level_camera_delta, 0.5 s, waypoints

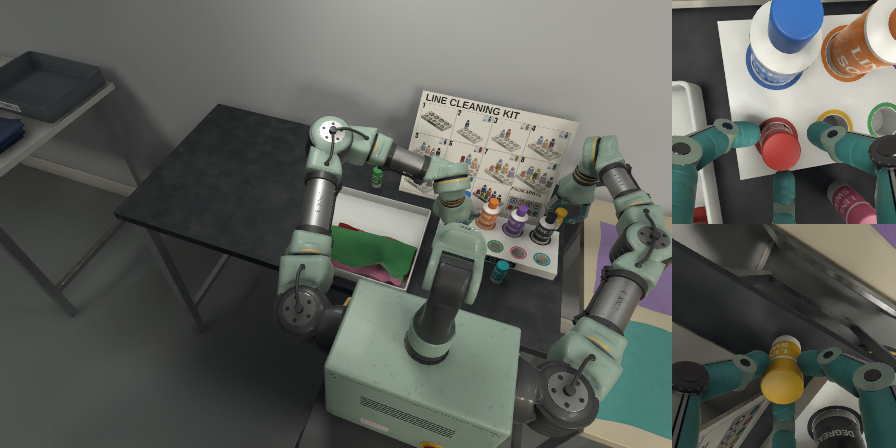R 631 888 793, 3 100 8, -36 8 -93, 25, tips 0 -21 146, 17 10 146, -18 10 146. L 321 873 740, 28 93 23, 96 -29 3, 41, tips 0 29 146, 25 -15 146, -25 -14 146. Base. Camera 946, 0 76 65, 100 0 0

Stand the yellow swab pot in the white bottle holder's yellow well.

R504471491498500498485t500509496i488493494m513493494 L480458511499495503501t500500500i501499500m500500500 B500500500
